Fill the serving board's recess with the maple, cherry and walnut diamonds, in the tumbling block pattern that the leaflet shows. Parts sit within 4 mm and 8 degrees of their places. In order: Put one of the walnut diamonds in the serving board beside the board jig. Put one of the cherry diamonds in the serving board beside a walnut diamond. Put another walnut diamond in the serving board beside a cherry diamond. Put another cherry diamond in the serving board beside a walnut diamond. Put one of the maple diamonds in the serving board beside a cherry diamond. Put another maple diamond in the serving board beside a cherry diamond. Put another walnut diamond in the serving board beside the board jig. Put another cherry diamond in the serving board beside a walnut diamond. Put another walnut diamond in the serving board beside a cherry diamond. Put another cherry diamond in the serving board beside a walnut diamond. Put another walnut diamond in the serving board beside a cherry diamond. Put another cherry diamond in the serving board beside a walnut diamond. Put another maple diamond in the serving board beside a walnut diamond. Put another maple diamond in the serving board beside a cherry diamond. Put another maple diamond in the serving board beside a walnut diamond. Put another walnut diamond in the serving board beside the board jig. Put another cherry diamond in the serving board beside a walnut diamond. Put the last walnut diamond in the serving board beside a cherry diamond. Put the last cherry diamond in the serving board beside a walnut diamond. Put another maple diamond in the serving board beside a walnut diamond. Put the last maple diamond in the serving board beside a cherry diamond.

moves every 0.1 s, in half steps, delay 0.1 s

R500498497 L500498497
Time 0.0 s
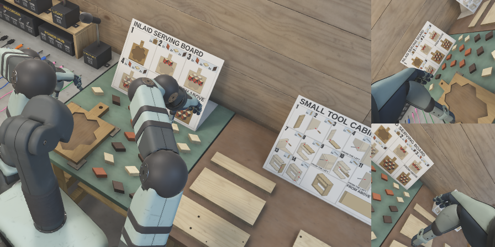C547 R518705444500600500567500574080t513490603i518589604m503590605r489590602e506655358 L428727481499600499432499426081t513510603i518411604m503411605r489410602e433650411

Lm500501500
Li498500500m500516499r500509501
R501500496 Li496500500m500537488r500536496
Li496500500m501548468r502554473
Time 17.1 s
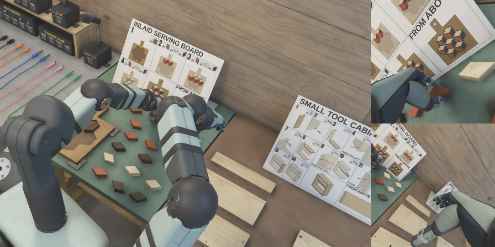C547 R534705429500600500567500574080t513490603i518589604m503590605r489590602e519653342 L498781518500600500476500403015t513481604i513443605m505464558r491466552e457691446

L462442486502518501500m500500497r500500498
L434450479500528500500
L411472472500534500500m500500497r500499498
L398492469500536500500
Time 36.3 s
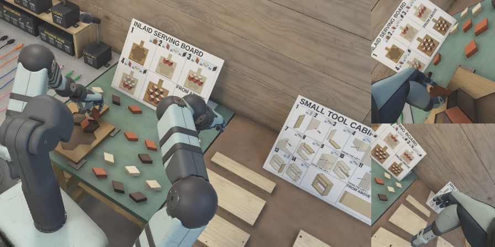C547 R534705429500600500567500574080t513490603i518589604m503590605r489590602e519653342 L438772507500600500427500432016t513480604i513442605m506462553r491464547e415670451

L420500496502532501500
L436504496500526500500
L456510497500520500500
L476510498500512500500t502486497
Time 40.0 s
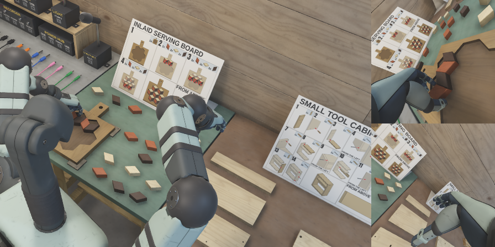C547 R534705429500600500567500574080t513490603i518589604m503590605r489590602e519653342 L421781507500600500412500453024t513486604i513435605m506464561r491467554e403680458

L501478496
L508460496
L537454497502504501500
L568462497502506501500
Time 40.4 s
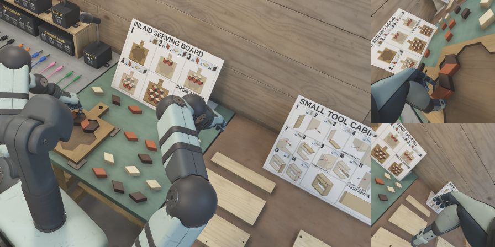C547 R534705429500600500567500574080t513490603i518589604m503590605r489590602e519653342 L422776507500600500411500453024t513486604i513435605m506464562r491466555e406675455

L596478497500506500500
L609492498500508500500
L613500499500508500500
L613500496500508500500
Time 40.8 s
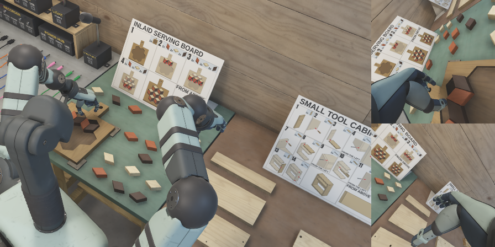C547 R534705429500600500567500574080t513490603i518589604m503590605r489590602e519653342 L443772507500600500409500459024t513486604i513435605m506464562r491466555e418674454

L613500496500508500500
L612498497500508500500
L612500497500508500500
L613500496501508498500
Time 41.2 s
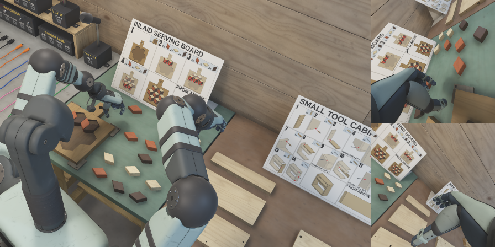C547 R534705429500600500567500574080t513490603i518589604m503590605r489590602e519653342 L467773507500600500407500464024t513486604i513435605m506464562r491466555e430677453

L613500496501506498500
L613498496500506500500
L610500496500508500500
L610500496500508500500
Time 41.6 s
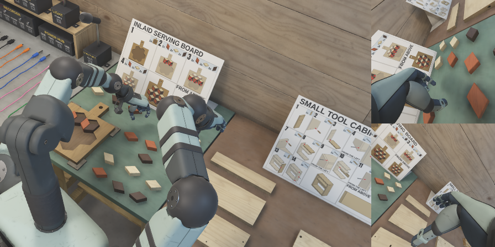C547 R534705429500600500567500574080t513490603i518589604m503590605r489590602e519653342 L491773506499600500405499468024t513486604i513435605m506464562r491466555e442683453

L608500496501508498500
L602500497501506498500
L581500497501506498500
L555498497
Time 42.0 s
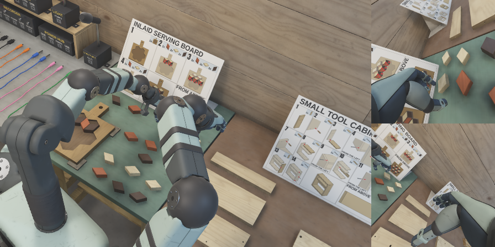C547 R534705429500600500567500574080t513490603i518589604m503590605r489590602e519653342 L513773506500600500404500473024t513486604i513435605m506464562r491466555e451693453

L528496498
hold
L500498497500500500500
hold
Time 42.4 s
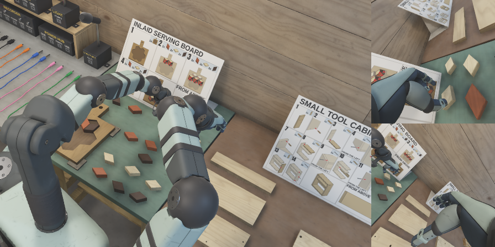C547 R534705429500600500567500574080t513490603i518589604m503590605r489590602e519653342 L518773506500600500403500474024t513486604i513435605m506464562r491466555e452696453

hold
L496510499
L494520500
L494532500
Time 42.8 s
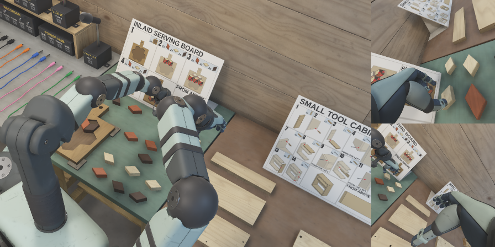C547 R534705429500600500567500574080t513490603i518589604m503590605r489590602e519653342 L518775506500600500403500474024t513486604i513435605m506464562r491466555e452697453

L497538500501498498500
L496536499
L498526499
L498514499
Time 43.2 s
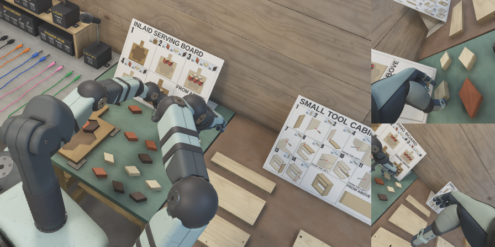C547 R534705429500600500567500574080t513490603i518589604m503590605r489590602e519653342 L517782507500600500404500473024t513486604i513435605m506464562r491466555e453702454

hold
L498498496
hold
hold
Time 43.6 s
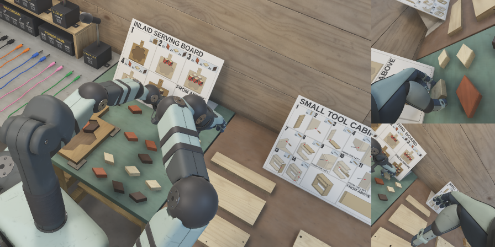C547 R534705429500600500567500574080t513490603i518589604m503590605r489590602e519653342 L517784507500600500404500473024t513486604i513435605m506464562r491466555e453702454

Lt500498500i500502500
Lt500495500i500505500
Li500505500
Lt500495500i500505500
Lt500496500i500504500
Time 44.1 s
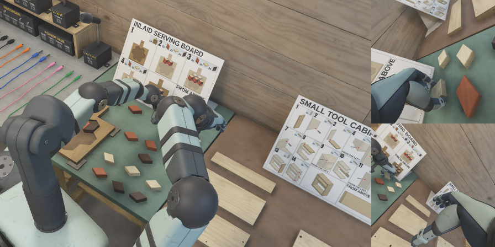C547 R534705429500600500567500574080t513490603i518589604m503590605r489590602e519653342 L517784507500600500404500473017t513482605i513440606m506464562r491466555e453702454

Lt499500500i500502500
Lt500495499i501506499m500500499
Lt500490498i501512497m500500497r500500498
L500494497t501486497i502514496
L500480497m500500497r500500497
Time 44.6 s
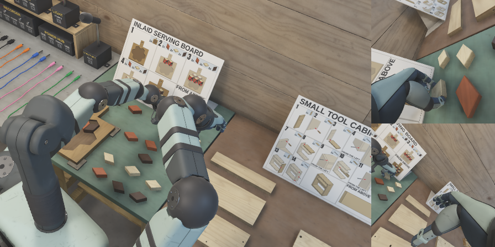C547 R534705429500600500567500574080t513490603i518589604m503590605r489590602e519653342 L517783507500600500404500473016t513481604i513443605m506463560r491466554e453702454

L494462498t502485496i502514496m500500497
L477444496497496503500r500500498
L453438494496494505500m500500497r500500498
L424456494496492505500r500500498
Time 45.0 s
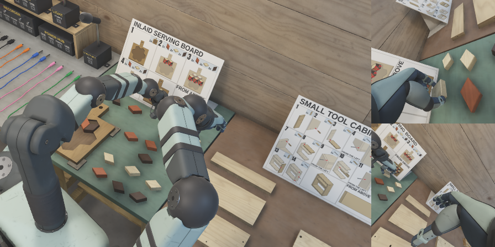C547 R534705429500600500567500574080t513490603i518589604m503590605r489590602e519653342 L513774506499600499404498471015t513481604i513443605m506463557r491466551e450693453

L403482494495492503500
L393496494493492505500m500500498r500499498
L393500494493492505500
L394498492493492505500
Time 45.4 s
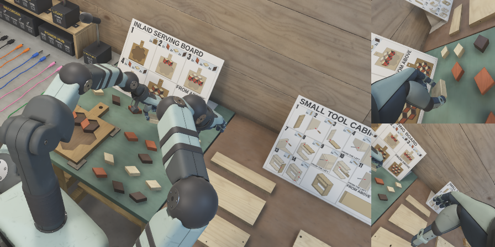C547 R534705429500600500567500574080t513490603i518589604m503590605r489590602e519653342 L492772505496600495406494466015t513481604i513443605m506463554r491466549e441682452

L394498492496492505500m500499499r500499498
L393498494496492505500
L394498492493492505500
L394496492493492505500
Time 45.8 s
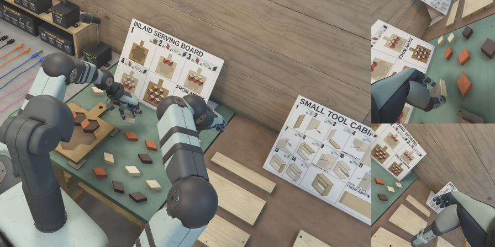C547 R534705429500600500567500574080t513490603i518589604m503590605r489590602e519653342 L469772504494599491409490460015t513481604i513443605m506463553r491465547e431676452

L394496492495492506500
L399498493495492506500
L406500494495492503500
L429508495495494503500
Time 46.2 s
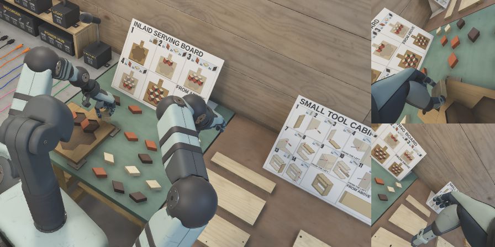C547 R534705429500600500567500574080t513490603i518589604m503590605r489590602e519653342 L448772503491599486411486456016t513481604i513443605m506462553r491465547e421673453

L454512495497496503500
L480510496
L495502496
hold
